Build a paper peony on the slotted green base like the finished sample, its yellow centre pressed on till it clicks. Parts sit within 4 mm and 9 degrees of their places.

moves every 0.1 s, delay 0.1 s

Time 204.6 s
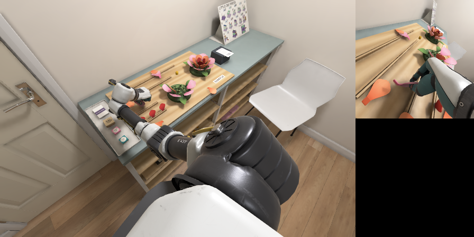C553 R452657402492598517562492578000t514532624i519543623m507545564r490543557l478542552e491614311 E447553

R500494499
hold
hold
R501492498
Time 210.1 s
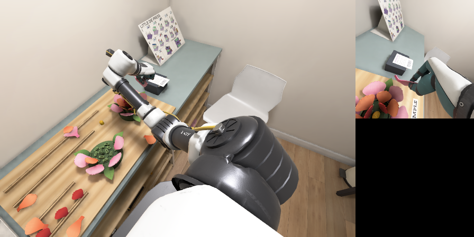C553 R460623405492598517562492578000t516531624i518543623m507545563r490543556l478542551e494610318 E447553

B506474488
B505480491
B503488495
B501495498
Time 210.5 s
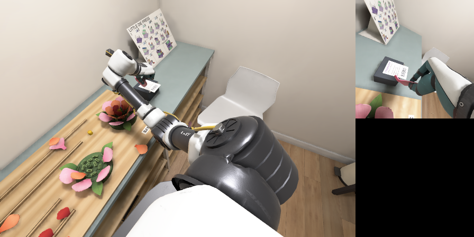C553 R460624405492598517562492578000t516531624i518543623m507545563r490543556l478542551e494610317 E447553

hold
hold
hold
hold
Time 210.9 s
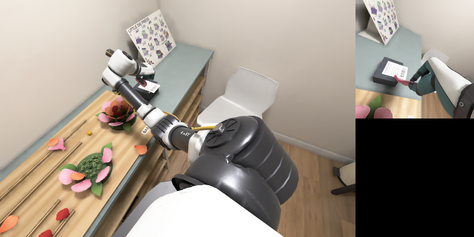C553 R461623406492598517562492578000t516531624i518543623m507545563r490543556l478542551e495610319 E447553

R500504498494493497500t501508498
R499509494488484494500
R498512491484478492500
R499513489482475491500
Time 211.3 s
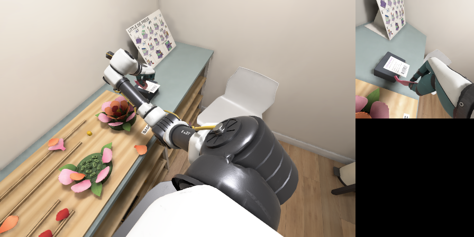C553 R460627403497600502546499589000t515531624i518543623m507545563r490543556l478542551e496609320 E447553

R499514488481474491500
R499515488481473492500
R500517488481473493500
R501519487481473493500
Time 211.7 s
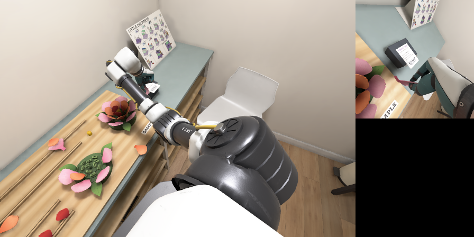C553 R461634398513596477512521597000t515531624i518543623m507545563r490543556l478542551e496607323 E447553

R502526485481473493500
R502534484483474493500
R503544486486478495500
R502548489490484497500
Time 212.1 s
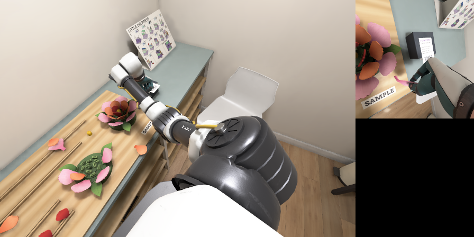C553 R462648392533587462482545587000t515531624i518543623m507545563r490543556l478542551e495606323 E447553

R502541494495492498500
R501529497
R500514499
R500504498
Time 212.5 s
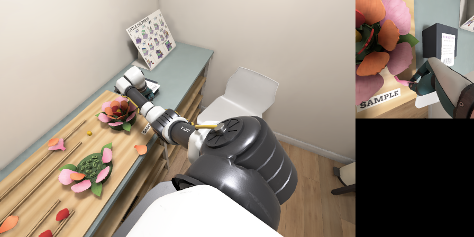C553 R463661391537584461476549584000t515531624i518543623m507545563r490543556l478542551e494607322 E447553

hold
hold
R500498498501500501500t501504499i501497499
R499497497t500499500i500499500
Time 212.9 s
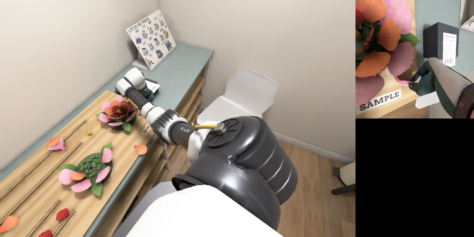C553 R463662391536585461476549584000t515531624i518544623m507545563r490543556l478542551e495607322 E447553

Rt500498500i500502501
Rt500496500i499504501
Rt501491500i498514502m500499503r500499502l500499501
Rt501490500i497524503m500499506r500500504l501498505
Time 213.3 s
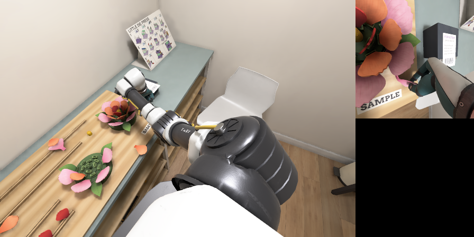C553 R462661390536585462476548584006t515526625i517548625m507545564r490543556l478542551e495608322 E447553

R500496498t500496500i497520502m500500506r500499504l500499503
R500494498t500503500i499509500m500501504r500497504l501498503
R501491498t500507500i500501499m500500502r500497504l501498503
R501489499m500500502
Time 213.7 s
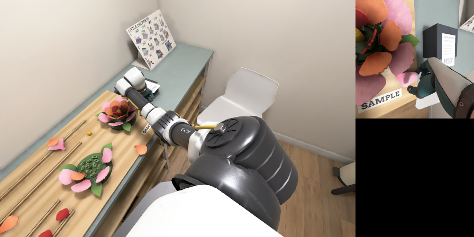C553 R462660390536585462476548584016t515524625i515566626m507545570r490540562l479539556e495608322 E447553

R501486499m500500502r500500502
R500482499r500500502l500500502
R500474499m500500502
R500465499r500500502
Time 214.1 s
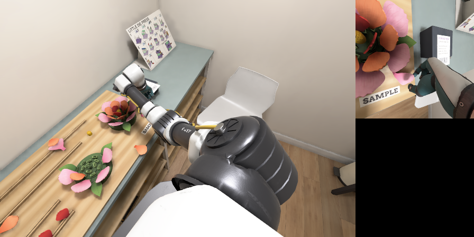C553 R462653390536585462476548584013t515527625i515566625m507545572r490540565l479538559e495607322 E447553

R500459499m499499501l500501501
R500459498m499499501
R501472498m500499501
hold
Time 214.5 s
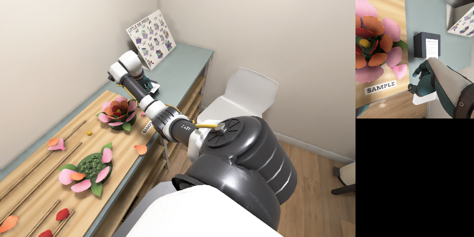C553 R462639390536585462476548584013t515527625i515566625m506544574r490540566l479539560e495605325 E447553

hold
hold
hold
hold
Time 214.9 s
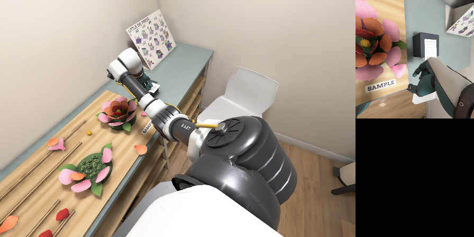C553 R463639390536585462476548584013t515527625i515566625m506544574r490540566l479539560e495605325 E447553

hold
hold
hold
hold
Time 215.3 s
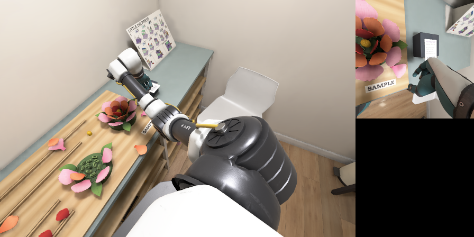C553 R463639390536585462476548584013t515527625i515566625m506544574r490540566l479539560e495605325 E447553

hold
hold
hold
hold
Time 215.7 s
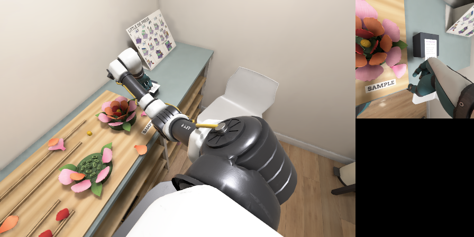C553 R463639390536585462476548584013t515527625i515566625m506544574r490540566l479539560e495605325 E447553

R499503502502500509500t500494500i500506500
R499509505503499519500t500483500i500518500
R501513507503498527500t500482500i500519500
R501513506504498531500
